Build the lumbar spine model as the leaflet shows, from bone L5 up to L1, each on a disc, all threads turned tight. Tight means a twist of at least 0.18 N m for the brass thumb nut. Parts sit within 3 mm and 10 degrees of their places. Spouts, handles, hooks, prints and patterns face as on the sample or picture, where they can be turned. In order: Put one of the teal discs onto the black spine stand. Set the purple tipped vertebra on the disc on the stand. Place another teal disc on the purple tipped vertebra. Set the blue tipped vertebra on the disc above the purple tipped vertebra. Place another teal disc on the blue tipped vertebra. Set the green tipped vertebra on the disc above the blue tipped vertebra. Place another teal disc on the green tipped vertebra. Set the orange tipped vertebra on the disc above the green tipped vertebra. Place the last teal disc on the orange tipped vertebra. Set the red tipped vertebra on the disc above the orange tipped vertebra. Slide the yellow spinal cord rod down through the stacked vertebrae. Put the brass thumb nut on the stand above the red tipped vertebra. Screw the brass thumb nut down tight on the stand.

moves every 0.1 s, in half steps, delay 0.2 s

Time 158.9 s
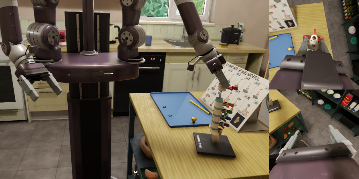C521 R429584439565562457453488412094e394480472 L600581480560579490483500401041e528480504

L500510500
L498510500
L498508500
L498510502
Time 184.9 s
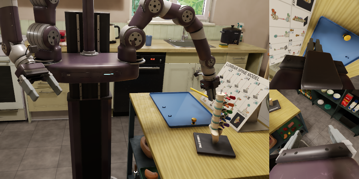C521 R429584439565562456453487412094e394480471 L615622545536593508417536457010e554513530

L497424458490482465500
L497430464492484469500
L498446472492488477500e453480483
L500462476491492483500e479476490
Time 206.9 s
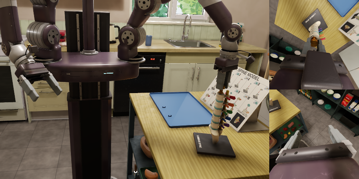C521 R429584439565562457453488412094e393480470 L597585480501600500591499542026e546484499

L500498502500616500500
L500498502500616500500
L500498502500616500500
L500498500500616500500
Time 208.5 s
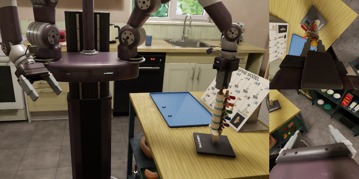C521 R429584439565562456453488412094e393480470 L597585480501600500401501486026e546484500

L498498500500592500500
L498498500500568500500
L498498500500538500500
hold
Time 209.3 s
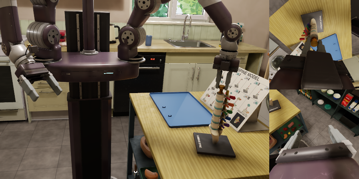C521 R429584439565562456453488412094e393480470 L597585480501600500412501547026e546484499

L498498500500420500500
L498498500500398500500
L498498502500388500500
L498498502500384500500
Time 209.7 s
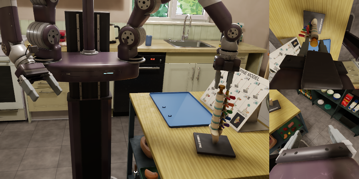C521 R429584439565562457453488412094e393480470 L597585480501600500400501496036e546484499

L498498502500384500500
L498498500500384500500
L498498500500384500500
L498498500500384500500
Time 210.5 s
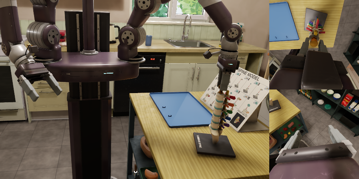C521 R429584439565562457453488412094e393480470 L597585480501600500513500401036e546484499

L498498500500384500500
L498498500500384500500
L498498502500386500500
L498498502500386498500
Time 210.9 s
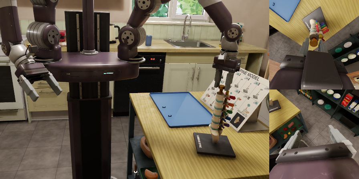C521 R429584439565562457453488412094e393480470 L597585480501600500582499443036e546484499

L498498502500384498500
L498498500500384500500
L498498500500384500500
L500498500500388500500
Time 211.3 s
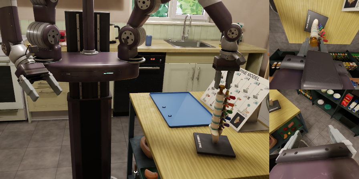C521 R429584439565562457453488412094e393480470 L597585480501600500598499522036e546484499

L498498500500408498500
L498498502500436498485
L498498502500486500500
L498498502500534500500
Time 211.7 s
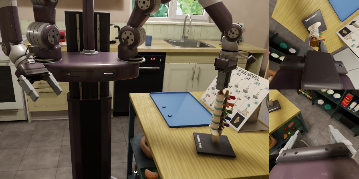C521 R429584439565562457453488412094e393480470 L597585480501600500562499578026e546484499

L498498502500576500500
L498498502500602500500
L498498502500612500500
L498498502500614500500
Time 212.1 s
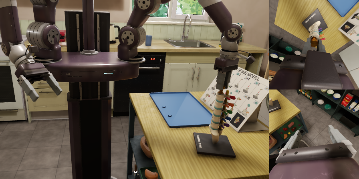C521 R429584439565562457453488412094e393480470 L597585480501600500591499542026e546484499

L500498502500614500500
L500498502500614500500
L500498502500614500500
L500498502500616500500
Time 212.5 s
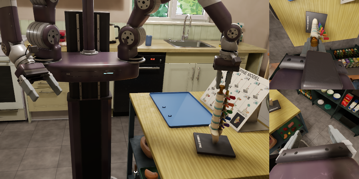C521 R429584439565562457453488412094e393480470 L597585480502600500593498462025e546484499

L500498502500616500500
L500498500500614500500
L500498500500614500500
L500498500500614500500
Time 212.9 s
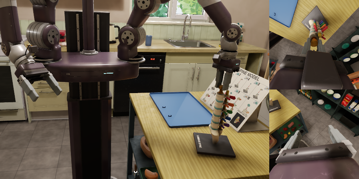C521 R429584439565562457453488412094e393480470 L597585480502600499525499403025e546484500

L500498500500614500500
L500498500500614500500
L500498500500614500500
L500498500500614500500
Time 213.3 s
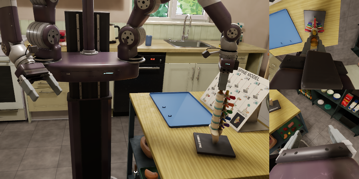C521 R429584439565562457453488412094e393480470 L597585480502600499446500416025e546484500

L500498500500614500500
L500498500500614500500
L500498500500616500500
L500498500500616500500
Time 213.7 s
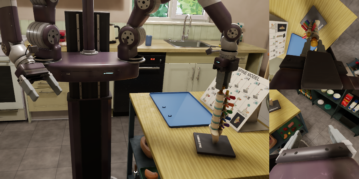C521 R429584439565562456453488412094e393480470 L597585481501600499404501472025e546484500

L498498500500614500500
L498498500500614500500
L498498500500614500500
L498498500500614500500
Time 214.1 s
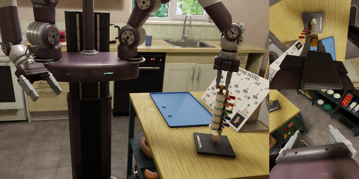C521 R429584439565562456453488412094e393480470 L597585481501600499414501551025e546484500

L498498500500614500500
L498498500500612500500
L498498500500592500500
L498498500500568500500
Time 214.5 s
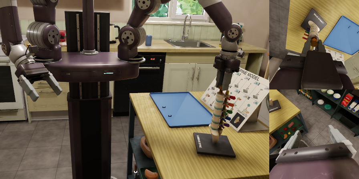C521 R429584439565562456453488412094e393480470 L597585480501600500479501598025e546484499

L498498500500536500500
L498498500500514500500
hold
hold
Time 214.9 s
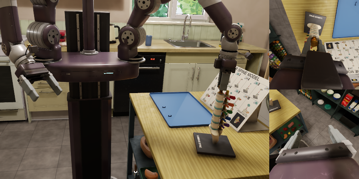C521 R429584439565562456453488412094e393480470 L597585480501600500510500599025e546484499

L498498500500476500510
L498498500500450500500
L498498500500420500500
L498498502500398500500
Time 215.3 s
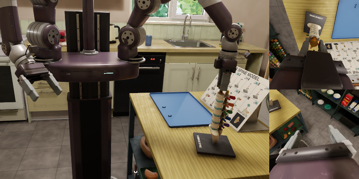C521 R429584439565562456453488412094e393480470 L597585480501600500487500599035e546484499

L498498502500388500500
L498498502500386500500
L498498500500386500500
L498498500500386500500
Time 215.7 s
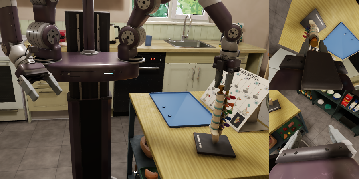C521 R429584439565562456453488412094e393480470 L597585480501600499420501560035e546484500

L498498500500386500500
L498498502500384500500
L498498502500384500500
L498498502500386500500
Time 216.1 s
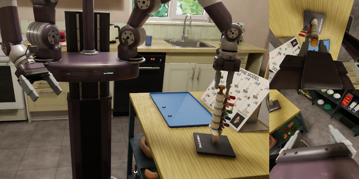C521 R429584439565562457453488412094e393480470 L597585480501600499400501492036e546484500

L498498500500386500500
L498498500500386500500
L498498500500386500500
L498498502500386500500
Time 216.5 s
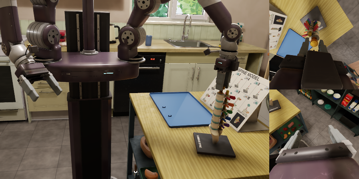C521 R429584439565562457453488412094e393480470 L597585480502600499438501422035e546484500

L498498502500386500500
L498498502500384500500
L498498500500386500500
L498498500500386500500
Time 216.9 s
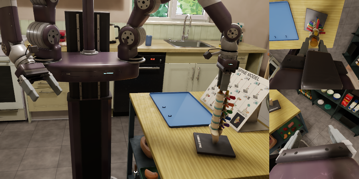C521 R429584439565562457453488412094e393480470 L597585480502600500526500403035e546484499

L498498500500386500500
L498498502500384500500
L498498502500386498500
L498498502500386498500
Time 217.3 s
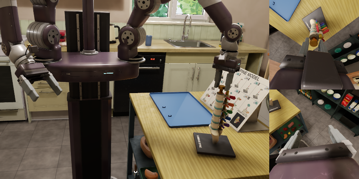C521 R429584439565562457453488412094e393480470 L597585480501600500588499453035e546484499

L498498500500386498500
L498498500500386500500
L498498500500386500500
L500498502500388500500
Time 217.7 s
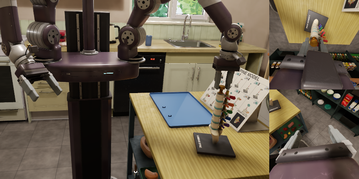C521 R429584439565562457453488412094e393480470 L597585480501600500597499522035e546484499

L498498502500408498500
L498498500500436498485
L498498500500486500500
L498498500500534500500
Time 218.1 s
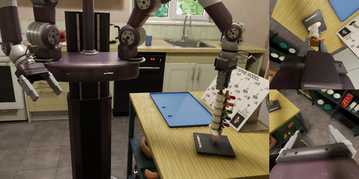C521 R429584439565562457453488412094e393480470 L597585480501600500563499577026e546484499

L498498500500576500500
L498498500500602500500
L498498500500614500500
L500498500500614500500
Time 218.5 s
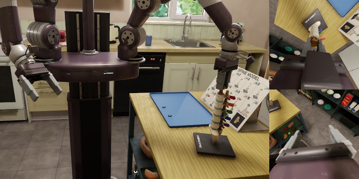C521 R429584439565562456453488412094e393480470 L597585480501600500595499533025e546484499

L500498502500614500500
L500498502500614500500
L500498500500616500500
L500498500500616502500
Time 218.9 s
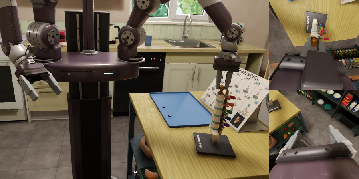C521 R429584439565562457453488412094e393480470 L597585480502600500593498462025e546484499

L500498500500614502500
L500498500500614500500
L500498500500614500500
L500498500500614500500
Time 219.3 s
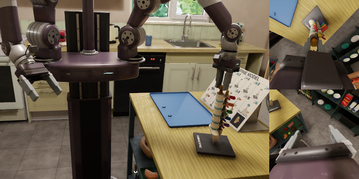C521 R429584439565562456453488412094e393480470 L597585480501600500535499406026e546484499

L500498500500614500500
L500498500500614500500
L500498500500614500500
L500498500500616500500
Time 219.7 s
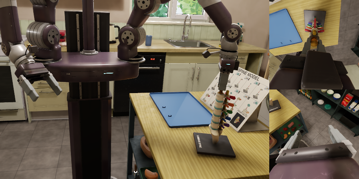C521 R429584439565562456453488412094e393480470 L597585480501600500447500415025e546484499

L500498500498616500500
L500498500498614500500
L500498500500614500500
L500498500500614500500
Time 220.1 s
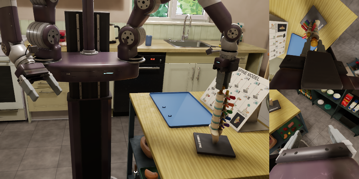C521 R429584439565562457453488412094e393480470 L597585480501600499404501472026e546484500

L498498500500614500500
L498498500500614500500
L498498500500614500500
L498498500500616500500
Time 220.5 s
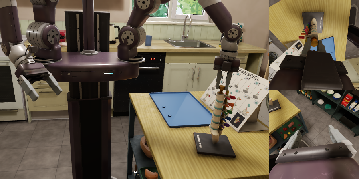C521 R429584439565562456453488412094e393480470 L597585480501600500420501560025e546484500

L498498500500616500500
L498498500500610500500
L498498500500592500500
L498498500500568500500
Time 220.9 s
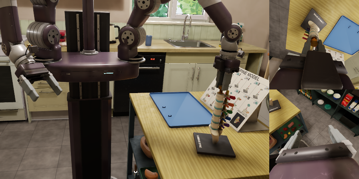C521 R429584439565562456453488412094e393480470 L597585480501600500478500598025e546484499

L498498500500536500500
hold
L498498500500502500500
hold
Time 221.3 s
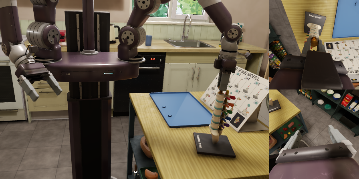C521 R429584439565562456453488412094e393480470 L597585480501600500510500600025e546484499

hold
L498498500500476500510
L498498500500450500500
L498498500500420500500
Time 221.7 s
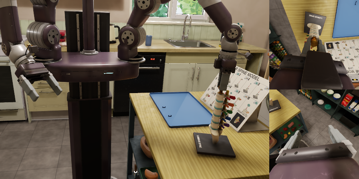C521 R429584439565562456453488412094e393480470 L597585480501600500504500600027e546484499

L498498502500400500500
L498498502500388500500
L498498502500386500500
L498498500500386500500
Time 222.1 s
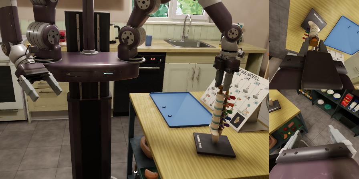C521 R429584439565562457453488412094e393480470 L597585480501600500434501575035e546484500

L498498500500386500500
L498498500500386500500
L498498500500386500500
L498498502500386500500
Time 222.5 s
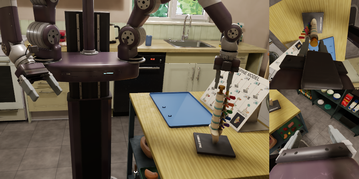C521 R429584439565562457453488412094e393480470 L597585480501600499401501513035e546484500

L498498502500386500500
L498498502500384500500
L498498500500384500500
L498498500500386500500
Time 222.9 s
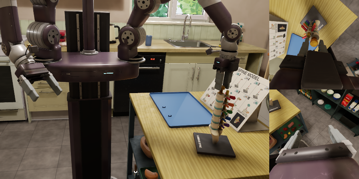C521 R429584439565562457453488412094e393480470 L597585480501600499430500428035e546484500

L500498500500386500500
L500498502500386500500
L498498502500386500500
L498498502500386500500
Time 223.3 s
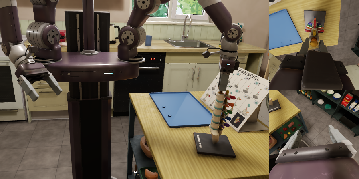C521 R429584439565562457453488412094e393480470 L597585480501600500495500400035e546484500

L498498500500386500500
L498498500500386500500
L498498500500386500500
L498498502500386498500
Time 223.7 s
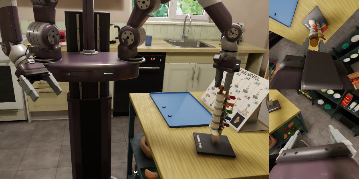C521 R429584439565562457453488412094e393480470 L597585480501600500569499428035e546484499

L498498502500384498500
L498498500500384500500
L498498500500386500500
L498498500500386500500
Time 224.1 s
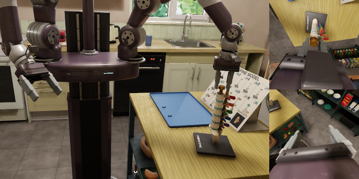C521 R429584439565562457453488412094e393480470 L597585480501600500600499502035e546484499

L498498502500390500500
L498498502500408500500
L498498500500436500485
L498498500500486500500
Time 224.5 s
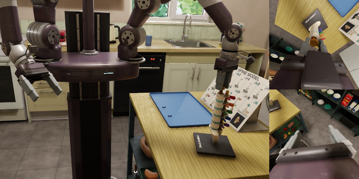C521 R429584439565562457453488412094e393480470 L597585480501600500567500574035e546484500

L498498500500534498500
L498498502500578498500
L498498502500602500500
L498498502500612500500
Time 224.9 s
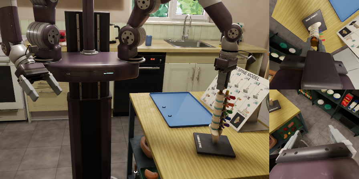C521 R429584439565562457453488412094e393480470 L597585480501600500581499559026e546484499

L498498502500614500500
L498498502500614500500
L500498502500614500500
L500498502500616500500
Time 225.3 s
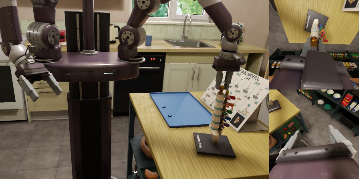C521 R429584439565562457453488412094e393480470 L597585480501600500598499482025e546484499

L500498502500616500500
L500498502500614500500
L500498500500614500500
L500498500500614500500
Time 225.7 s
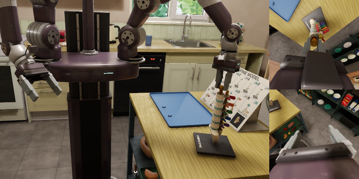C521 R429584439565562457453488412094e393480470 L597585480501600500553499415025e546484499

L500498500500614500500
L500498500500614500500
L500498500500616500500
L500498500500616500500
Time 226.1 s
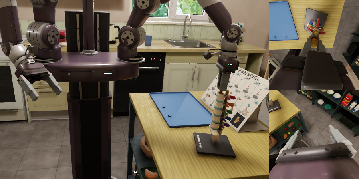C521 R429584439565562456453488412094e393480470 L597585480502600500474500403025e546484499

L500498500500614500500
L500498500500614500500
L500498500500614500500
L500498500500614500500
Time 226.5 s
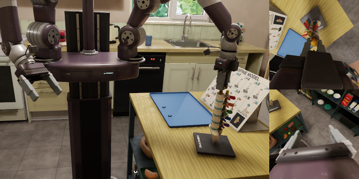C521 R429584439565562456453488412094e393480470 L597585481502600500407501463025e546484500

L500498500500614500500
L498498500500614500500
L498498500500614500500
L498498500500614502500
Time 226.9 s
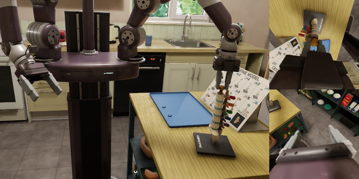C521 R429584439565562456453488412094e393480470 L597585481501600499409502542025e546484500

L498498500500616502500
L498498500500616500500
L498498500500612500500
L498498500500592500500
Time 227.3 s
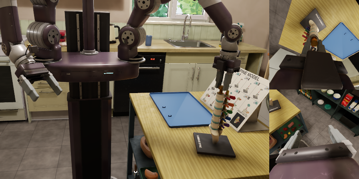C521 R429584439565562456453488412094e393480470 L597585480501600500460501592026e546484500

L498498500500566500500
L498498500500536500500
hold
hold
